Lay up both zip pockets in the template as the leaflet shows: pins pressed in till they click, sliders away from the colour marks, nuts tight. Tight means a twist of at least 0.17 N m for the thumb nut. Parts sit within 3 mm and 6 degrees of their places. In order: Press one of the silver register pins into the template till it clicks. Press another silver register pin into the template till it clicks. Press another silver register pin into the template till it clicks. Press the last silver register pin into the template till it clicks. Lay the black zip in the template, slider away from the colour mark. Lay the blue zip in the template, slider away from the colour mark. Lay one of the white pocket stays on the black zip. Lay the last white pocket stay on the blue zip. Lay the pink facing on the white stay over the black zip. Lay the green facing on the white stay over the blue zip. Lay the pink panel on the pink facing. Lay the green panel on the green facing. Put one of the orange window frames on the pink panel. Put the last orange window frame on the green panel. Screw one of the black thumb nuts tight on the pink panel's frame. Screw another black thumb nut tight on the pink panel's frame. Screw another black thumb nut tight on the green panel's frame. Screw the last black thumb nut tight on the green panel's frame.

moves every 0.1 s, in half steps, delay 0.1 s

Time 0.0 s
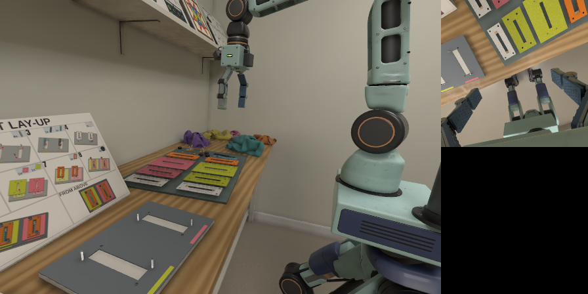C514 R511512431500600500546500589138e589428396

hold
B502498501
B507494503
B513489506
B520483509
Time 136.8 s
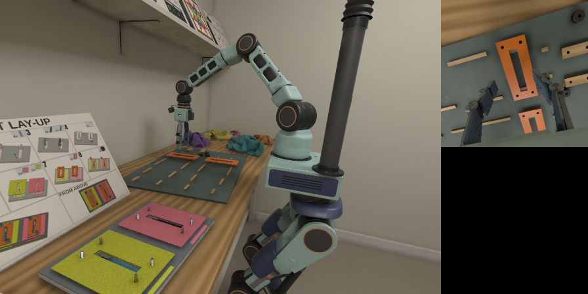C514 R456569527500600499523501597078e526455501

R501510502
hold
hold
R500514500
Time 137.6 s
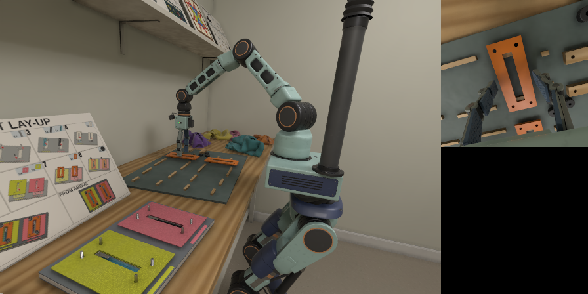C514 R456578529500600500523500597078e524459504

hold
hold
R500498500500500500487
hold
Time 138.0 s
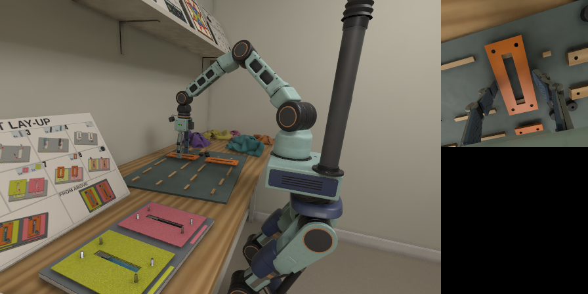C514 R456580529500600500523500597078e523460504

R500500500
hold
hold
hold
R500488500
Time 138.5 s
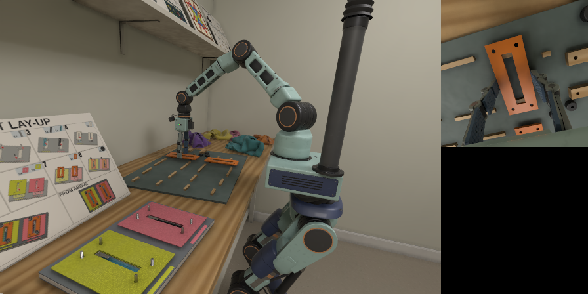C514 R456579529500600500523500597069e523460504

R499470498
R501446485
R502430468500502500500
R506446435
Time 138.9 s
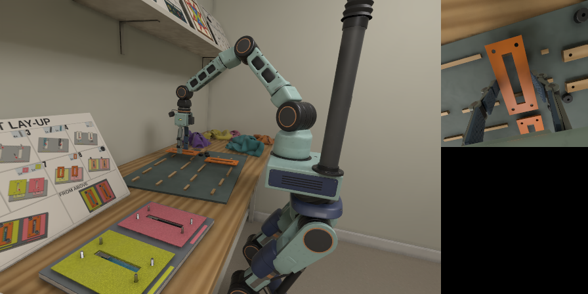C514 R456571527500600500523500597069e525456502

R507474407499502498500
R507492394499502498500e507468458
R508498392
R508500392498502501500
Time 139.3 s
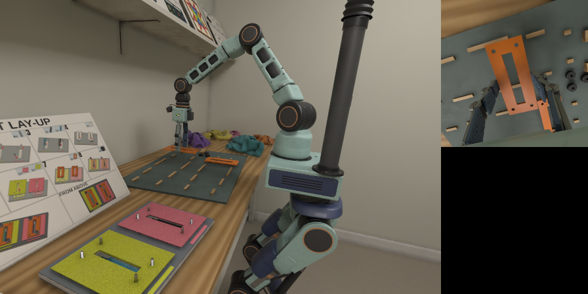C514 R458566507500600501525499597069e528447492

R508500392498504501500
R509498389
R509498389497502499500
R509500394
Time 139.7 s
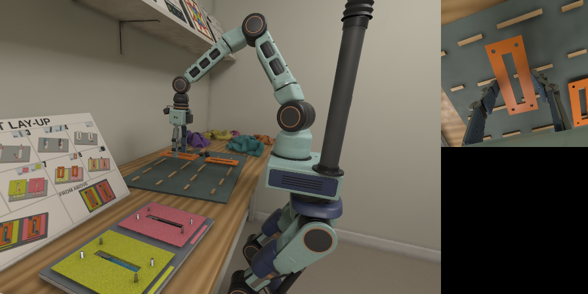C514 R460565483499600501527500596069e529442481

R509500394499502498500
R509500394500504500500
R510500391e495494466
R510500391497502499500
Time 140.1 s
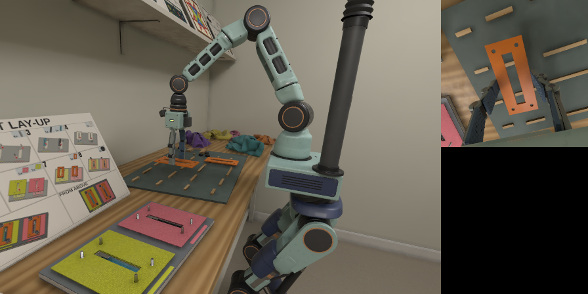C514 R462566459500600501530499596069e528439471

R508498392497502499500
R509500389
R510500391498502501500
R509500394498504501500
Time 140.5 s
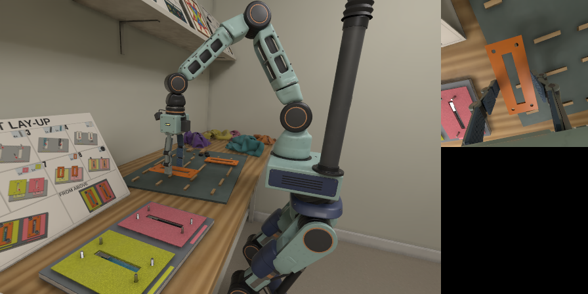C514 R464566435500600501531499595069e525439462

R508500392
R510500391499502498500
R510500391
R509500394498502501500
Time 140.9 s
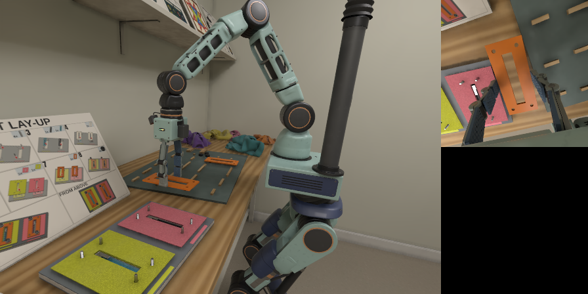C514 R466566412501600501533499594069e521440452

R510500393498504501500e478518459
R510502393
R509512400498502501500
R506530430498502501500
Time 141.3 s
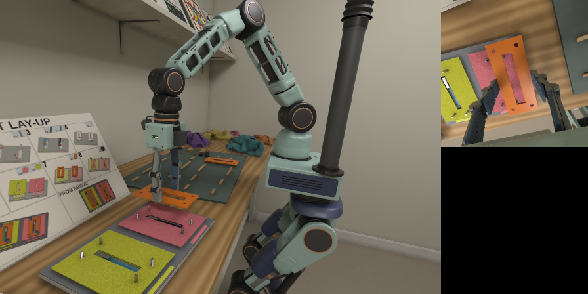C514 R468566388500600501535499594069e516444442

R502544463498502501500
R500532487498502501500
hold
hold
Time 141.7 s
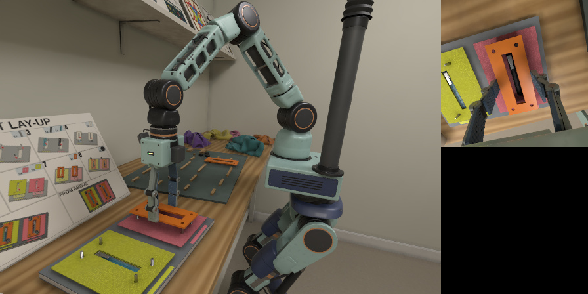C514 R468573380500600500536500593069e511449435

hold
R501502502
R501506502
R501508502
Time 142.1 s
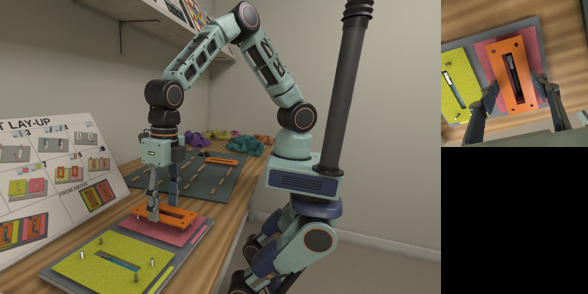C514 R468573381500600500536500593069e511449435

R500508500
R500508500500502500500
R500510500
hold
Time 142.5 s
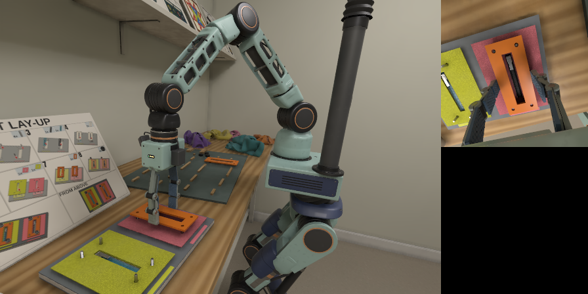C514 R468575381500600500537500593069e510450434

hold
hold
hold
R500506500
R500510500
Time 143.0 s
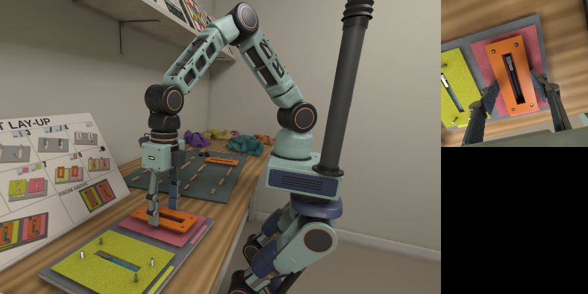C514 R468576381500600500537500593069e510450434

R500510500
R500506500
R500504500
R500504500500500500514
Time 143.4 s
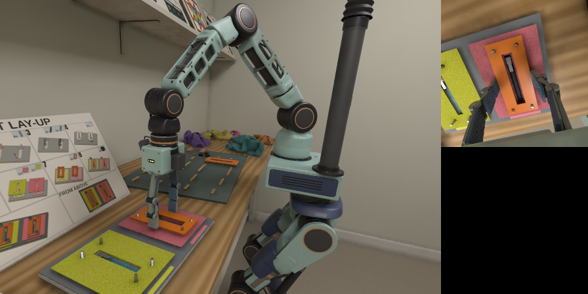C514 R468578381500600500537500593069e509451434

R502502499500500500509
hold
R500500500
hold
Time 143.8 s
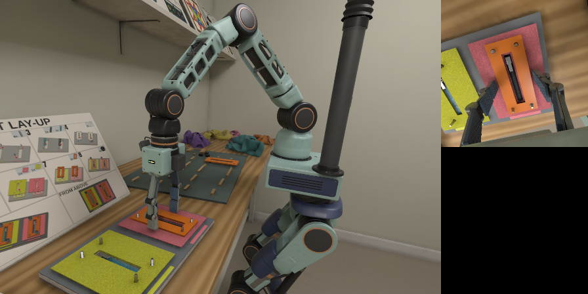C514 R468578381500600500537500593078e509451433

hold
R500486500
R501470504
R504450520500498500500
R510440541500496500500
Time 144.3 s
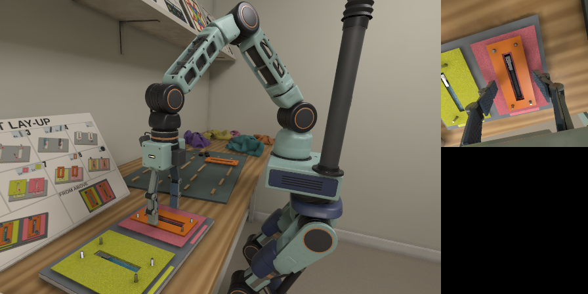C514 R469574382500600500537500593078e511450434

R519458570
R527484594500498500500
R529498604500496500500e542468556
R527498605
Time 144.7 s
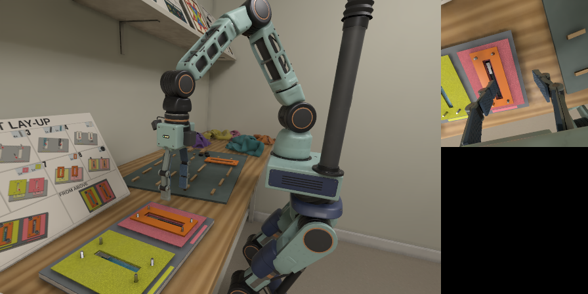C514 R473566398499600499535501594078e521441444

R527500605502498499500
R529500606502498499500
R529500606501496497500
R529500606
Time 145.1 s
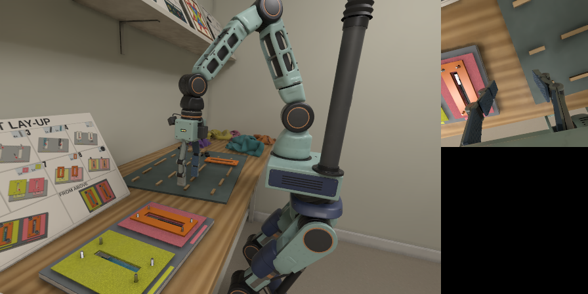C514 R480566422499600499533501594078e531435454

R529500606502498499500
R529500606502498499500
R529500606502496499500
R529500606
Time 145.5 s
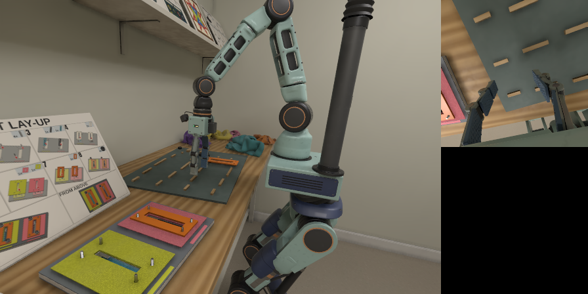C514 R486566445500600499531501595078e542431459

R529500606504498499500
R529500606504496499500
R528500609
R530500608502498499500
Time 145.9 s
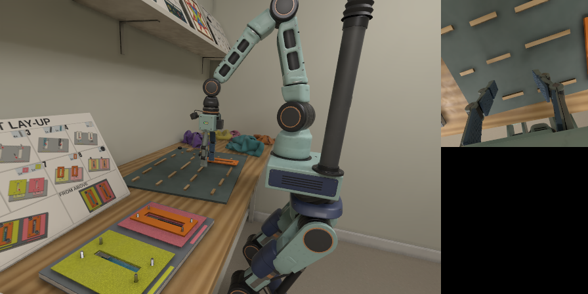C514 R493566468500600499528501596078e548430462

R529500606502498499500
R529500606502496499500
R530500608
R529500606504498499500
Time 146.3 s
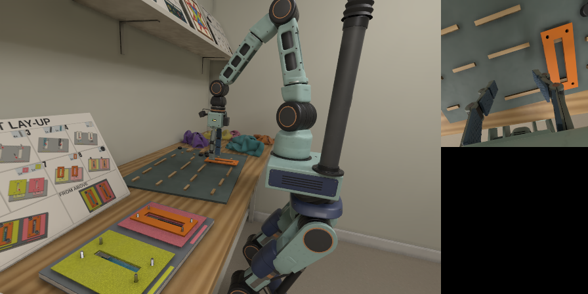C514 R500566491500600499526501596078e551430468

R529502604504498499500
R529508600502496499500
R520528571e496518552
R509542539502498499500e489520550
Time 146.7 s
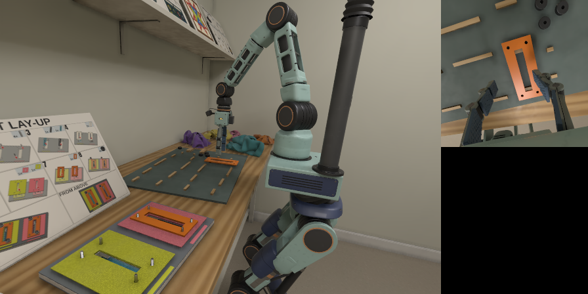C514 R506568513500600499524501597078e552432477

R503530514
hold
hold
R500500500
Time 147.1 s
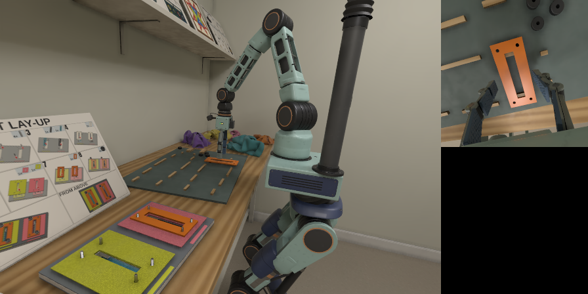C514 R507573516500600499524501597078e550435484

R500504500
R501514502
R503526503
R503530501
